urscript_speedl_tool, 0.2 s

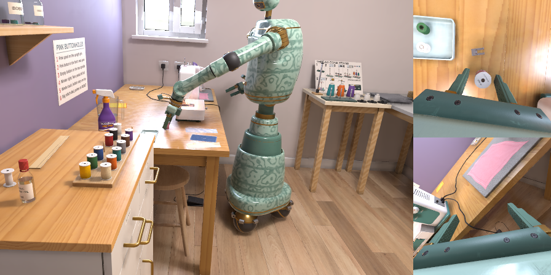R 197 444 2319, -86 49 16, 38 40 83, 110. L -184 502 1620, -34 94 5, 14 0 99, 56. Base. Camera 1278, 2 33 94, 100 -6 0

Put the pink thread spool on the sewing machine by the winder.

speedl(in_tool([0.000, 0.000, 0.000, 0.00, 0.00, 0.00]), a=5) # right
rq_move(0) # right
speedl(in_tool([-0.001, 0.003, 0.004, -0.01, -0.01, 0.00]), a=5) # left
rq_move(136) # left
set_base([0.000, 0.000, 0.00])
